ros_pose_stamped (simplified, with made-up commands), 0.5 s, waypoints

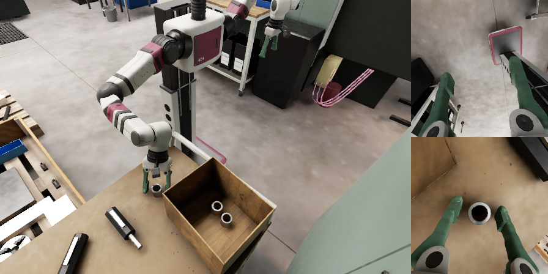R 389 -555 923, 25 -38 -89, -84 -54 0, 62. L 271 287 1099, 0 0 -100, 0 -100 0, 100. Camera 756 -742 1608, -44 52 -73, 74 68 4
right_pose: {position: {x: 0.3893, y: -0.5551, z: 0.9228}, orientation: {x: 0.854, y: -0.464, z: 0.207, w: 0.111}}
right_gripper: {position: 0.0617}
left_pose: {position: {x: 0.2710, y: 0.2872, z: 1.0992}, orientation: {x: 1.000, y: 0.000, z: 0.000, w: 0.000}}
left_gripper: {position: 0.1000}

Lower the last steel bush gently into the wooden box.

right_pose: {position: {x: 0.3899, y: -0.5550, z: 0.9228}, orientation: {x: 0.854, y: -0.464, z: 0.207, w: 0.111}}
right_gripper: {position: 0.0131}
left_pose: {position: {x: 0.2708, y: 0.2871, z: 1.0987}, orientation: {x: 1.000, y: 0.000, z: 0.000, w: 0.000}}
